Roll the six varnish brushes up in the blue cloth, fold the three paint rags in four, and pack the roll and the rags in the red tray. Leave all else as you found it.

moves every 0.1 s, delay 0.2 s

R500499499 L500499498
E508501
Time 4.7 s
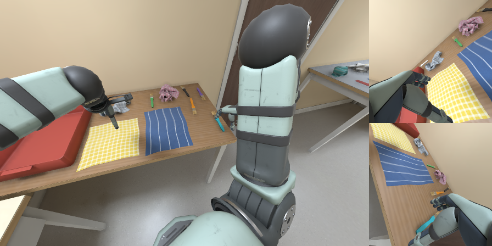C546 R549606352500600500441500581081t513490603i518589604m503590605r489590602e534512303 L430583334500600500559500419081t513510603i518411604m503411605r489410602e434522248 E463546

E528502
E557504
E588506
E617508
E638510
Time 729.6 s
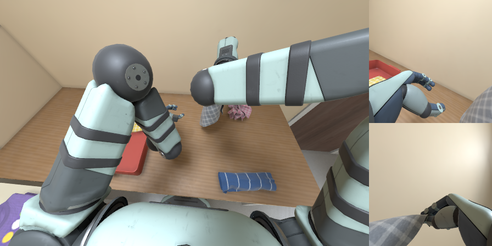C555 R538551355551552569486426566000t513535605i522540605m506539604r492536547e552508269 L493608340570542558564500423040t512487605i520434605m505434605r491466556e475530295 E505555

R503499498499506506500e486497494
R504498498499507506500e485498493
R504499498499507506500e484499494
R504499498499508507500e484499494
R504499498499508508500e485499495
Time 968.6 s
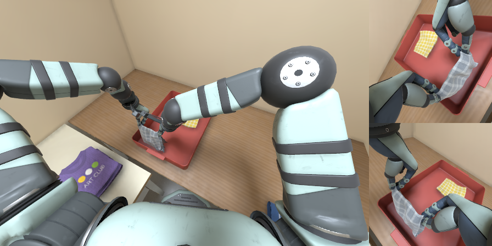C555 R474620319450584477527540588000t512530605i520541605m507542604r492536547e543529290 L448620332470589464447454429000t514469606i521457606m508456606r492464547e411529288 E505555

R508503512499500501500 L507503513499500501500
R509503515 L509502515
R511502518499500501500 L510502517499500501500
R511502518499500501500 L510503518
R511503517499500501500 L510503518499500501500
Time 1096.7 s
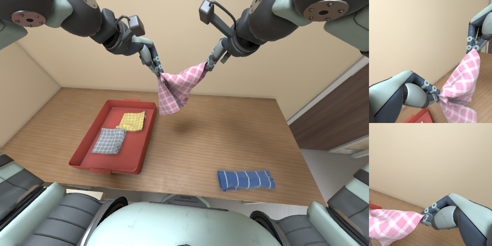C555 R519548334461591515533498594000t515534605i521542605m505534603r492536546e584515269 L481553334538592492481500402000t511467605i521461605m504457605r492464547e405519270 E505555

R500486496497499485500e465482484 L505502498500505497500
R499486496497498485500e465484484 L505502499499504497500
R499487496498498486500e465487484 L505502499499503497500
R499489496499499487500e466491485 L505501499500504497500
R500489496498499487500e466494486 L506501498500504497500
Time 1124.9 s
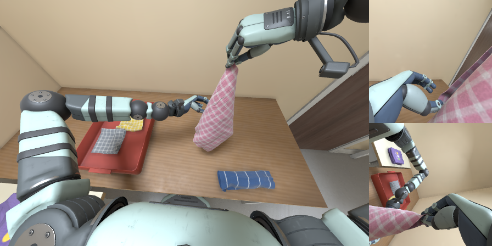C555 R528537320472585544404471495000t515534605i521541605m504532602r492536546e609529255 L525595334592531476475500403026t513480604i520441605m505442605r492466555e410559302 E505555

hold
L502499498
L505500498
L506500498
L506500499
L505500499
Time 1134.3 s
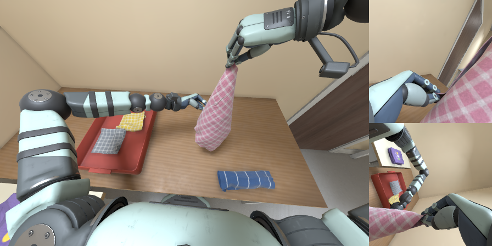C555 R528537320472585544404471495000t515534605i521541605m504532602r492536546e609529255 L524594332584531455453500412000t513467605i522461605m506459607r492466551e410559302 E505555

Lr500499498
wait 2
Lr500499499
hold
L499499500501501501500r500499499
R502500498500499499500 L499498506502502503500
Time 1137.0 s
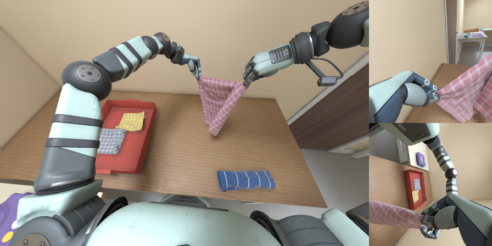C555 R549559330481588544403490478000t515535605i521541605m504532602r492536546e610532256 L517584372542581460430500428000t513467605i522461605m506460606r492464547e444544308 E505555

R505513507 L500495508511501511500t502476490
R505512507500499499500 L501495508511501510500
R505511506500498498500 L501496507511500510500
R504510505501498498500 L500496506511500510500
R503510505501499498500 L499496505511501510500
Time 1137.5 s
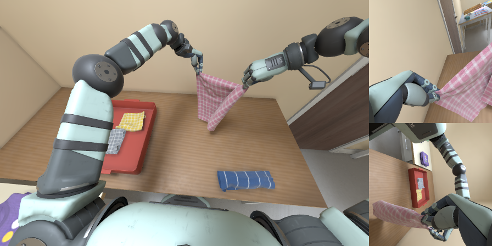C555 R552566335482588544403493476000t515535605i521541605m504532602r492536546e610533258 L517582378523595477429501430000t513466605i522460605m506460606r492464547e454539306 E505555

R503510505 L500496505511501510500
R503510504500499499500 L500497504510501510500
R503509504500499498500 L500498503510501510500
R502508504 L500498503510501510500
R501507503501499499500 L499498502509500509500
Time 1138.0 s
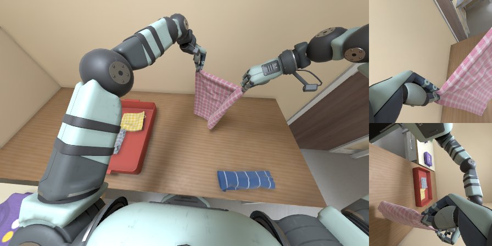C555 R555572338483588544404495473000t515535605i521541605m504532602r492536546e609534260 L517580382504600497427501431000t513466605i522460605m506460606r492464547e462535302 E505555

R501507502501499499500 L499498501509500508500
R501506501500499498500 L499498501509501508500
R501505501 L499498500509501508500
R500505501500500499500 L498500500509500508500
R500505501500499499500 L498500500508500508500
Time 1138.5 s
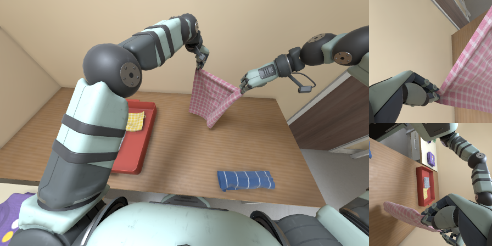C555 R556576341485588545404498471000t515535605i521541605m504533602r492536546e608534262 L518579384487598514426500432000t513466605i522460605m506461606r492464547e468531298 E505555

R500505500500499498500 L499500499507501507500
R500503500 L498500499507501506500
R499501499 L497500499504500504500
hold
hold
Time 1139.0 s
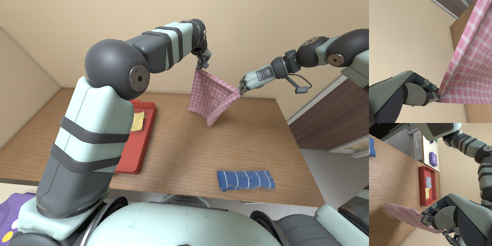C555 R556579342486588545405500470000t515535605i521541605m504533602r492536546e607534264 L518579385475593528425500433000t514466605i522460605m506461606r492464547e473528293 E505555

hold
hold
R499499497500500500500
hold
hold
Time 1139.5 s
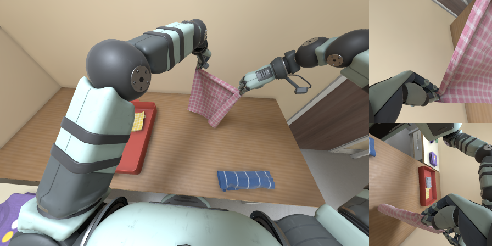C555 R556579342486588545405500470000t515535605i521541605m504533602r492536546e607534264 L517579385474593528426500433000t514466605i522460605m506461606r492464547e474528293 E505555

hold
hold
hold
hold
hold
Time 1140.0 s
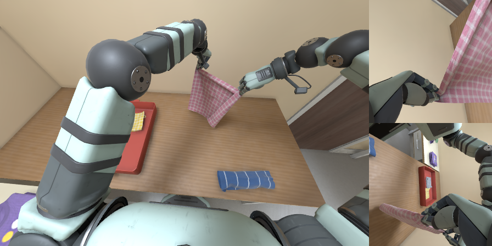C555 R556579342486588545405500470000t515535605i521541605m504533602r492536546e607534264 L517579385474593528426500433000t514466605i522460605m506461606r492464547e474528293 E505555

hold
hold
hold
hold
hold
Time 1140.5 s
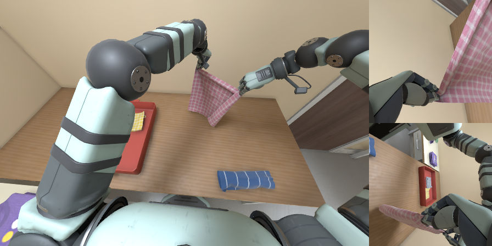C555 R556579342486588545405500470000t515535605i521541605m504533602r492536546e607534264 L517579385474593528426500433000t514466605i522460605m506461606r492464547e474528293 E505555

hold
hold
hold
hold
hold
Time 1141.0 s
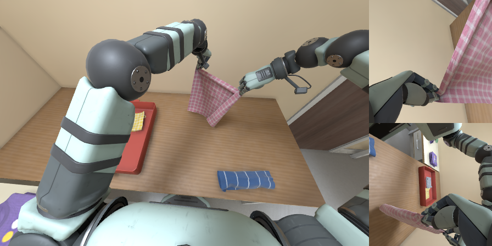C555 R556579342486588545405500470000t515535605i521541605m504532602r492536546e607534264 L517579385474593528426500433000t514466605i522460605m506461606r492464547e474528293 E505555

hold
hold
hold
hold
hold
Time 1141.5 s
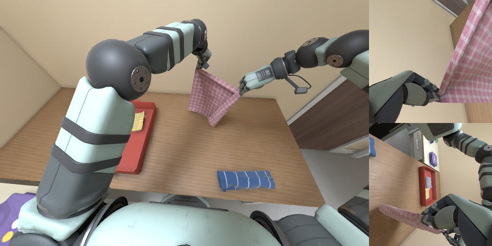C555 R556579342486588545405500470000t515535605i521541605m504532602r492536546e607534264 L517579385474593528426500433000t514466605i522460605m506461606r492464547e474528293 E505555

hold
hold
hold
hold
hold
hold
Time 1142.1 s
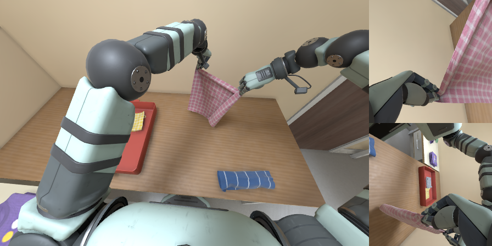C555 R556579342486588545405500470000t515535605i521541605m504532602r492536546e607534264 L517579385474593528426500433000t514466605i522460605m506461606r492464547e474528293 E505555

hold
hold
hold
hold
hold
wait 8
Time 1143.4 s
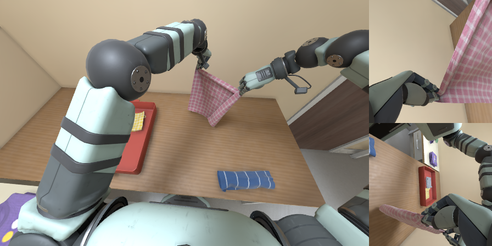C555 R556579342486588545405500470000t515535605i521542605m504532602r492536546e607534264 L517579385474593528426500433000t514466605i522460605m506461606r492464547e474528293 E505555

hold
hold
hold
hold
hold
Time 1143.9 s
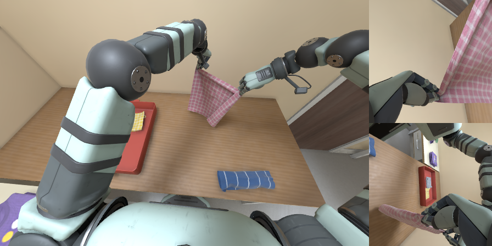C555 R556579342486588545405500470000t515535605i521542605m504532602r492536546e607534264 L517579385474593528426500433000t514466605i522460605m506461606r492464547e474528293 E505555

hold
hold
hold
hold
hold
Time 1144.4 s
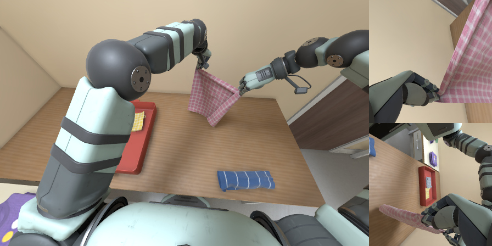C555 R556579342486588545405500470000t515535605i521542605m504532602r492536546e607534264 L517579385474593528426500433000t514466605i522460605m506461606r492464547e474528293 E505555

hold
hold
hold
hold
hold
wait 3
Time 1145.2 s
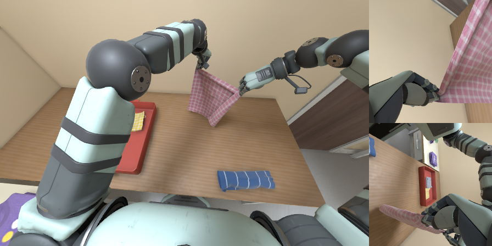C555 R556580342486588545405500470000t515535605i521542605m504532602r492536546e607534264 L517579385474593528426500433000t514466605i522460605m506461606r492464547e474528293 E505555

hold
hold
R499499497503498501500
R499499497506497502500
R500500497507496503500
R500500497508495504500
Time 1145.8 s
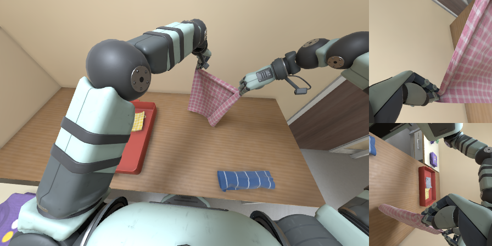C555 R556580342484586547405500468000t515535605i521542605m504532602r492536546e608534264 L517579385474593528426500433000t514466605i522460605m506461606r492464547e474528293 E505555

R499500497508495504500e509513497
R499500498509494504500
R500501498510494504500
R500501497510494504500
R500500497510494504500
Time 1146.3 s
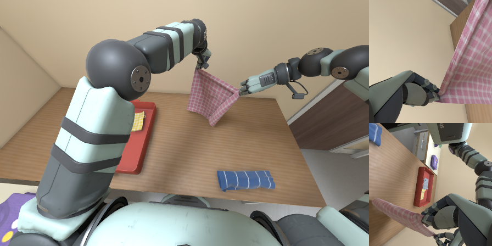C555 R556580342472577558409499458000t515535605i521542605m504532602r492536546e613540261 L517579385474593528426500433000t513466605i522460605m506461606r492464547e474528293 E505555

R500500497510494504500
R500501497510495505500
R500501498510495506500
R500501498510496506500
R500501497510496506500
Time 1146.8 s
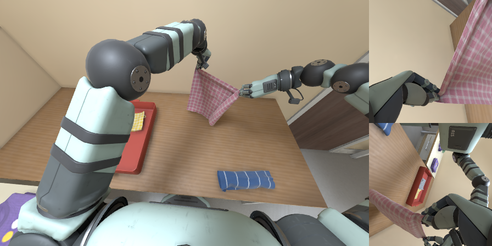C555 R556580342460562568414500449000t515535605i521542605m504532602r492536546e617546257 L517579385475593528426500433000t513466605i522460605m506461606r492464547e474528293 E505555

R501501497510496506500
R501501497509497506500
R500502497508497506500
R500501498508497506500
R501501498508497505500
